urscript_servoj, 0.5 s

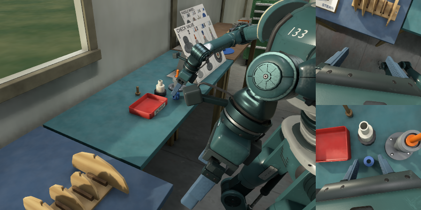R joints 29 70 -49 127 -140 76 69, 414 -320 45, 44 -11 -89, -25 -97 0, 56. L joints 27 118 -24 141 -88 56 28, 334 353 221, 41 2 -91, -24 -96 -13, 110. Torso joints 428. Base. Camera 363 655 538, 12 -85 -51, -99 -14 -1
servoj([0.5077, 1.2287, -0.8525, 2.2219, -2.4391, 1.3240, 1.2007]) # right
rq_move(126) # right
servoj([0.4764, 2.0596, -0.4260, 2.4684, -1.5278, 0.9844, 0.4913]) # left
rq_move(0) # left
set_torso([0.428])
set_base([0.000, 0.000, 0.0000])

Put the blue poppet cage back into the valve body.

servoj([0.4744, 1.2104, -0.8734, 2.1919, -2.4896, 1.2859, 1.2091]) # right
